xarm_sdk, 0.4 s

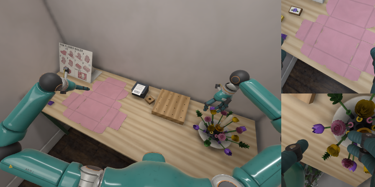R 460 -322 261, -8 14 -99, 18 -97 -15, 60, tips 0 -39 146, 12 37 146, -12 38 147. L 456 465 384, 60 23 -77, 8 -97 -23, 126, tips 0 75 145, 12 -74 147, -12 -74 147. Base. Camera 11 39 898, 64 8 -76, 10 -99 -2
right.set_servo_cartesian([459.9, -321.9, 260.7, -171.1, 3.2, 10.9])
right.set_gripper_position(401)
right.move_thumb(0.0, -39.4, 145.9)
right.move_index(11.5, 37.1, 146.0)
right.move_middle(-11.5, 37.5, 146.6)
left.set_servo_cartesian([456.4, 465.3, 384.4, -163.0, -36.7, -5.8])
left.set_gripper_position(850)
left.move_thumb(0.0, 75.1, 145.5)
left.move_index(11.5, -74.1, 146.5)
left.move_middle(-11.5, -74.1, 146.5)
base.move(0.0, 0.0, 0.0)

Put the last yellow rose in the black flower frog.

right.set_servo_cartesian([404.9, -225.1, 268.6, -177.8, 0.9, 10.5])
right.set_gripper_position(403)
right.move_thumb(0.0, -39.3, 145.9)
right.move_index(11.5, 37.1, 146.1)
right.move_middle(-11.5, 37.6, 146.6)
left.set_servo_cartesian([456.2, 465.2, 384.7, -163.0, -36.7, -5.8])
base.move(0.0, 0.1, 0.0)
